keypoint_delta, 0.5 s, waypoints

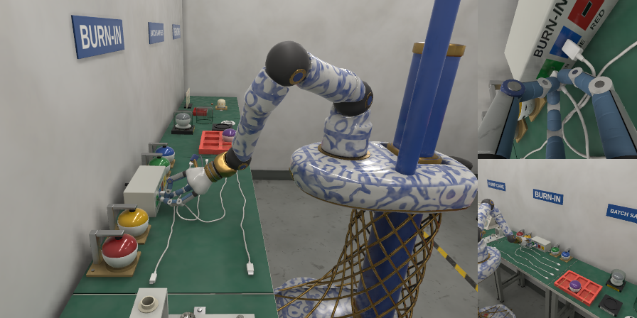R -197 484 873, -84 55 -2, 55 84 1, 5, tips 0 -5 142, 13 1 146, -13 1 146. Base. Camera 535, 1 37 93, 100 -4 0

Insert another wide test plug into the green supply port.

R496503497502505500497497500t500502499i482496491m518496491 B500500500
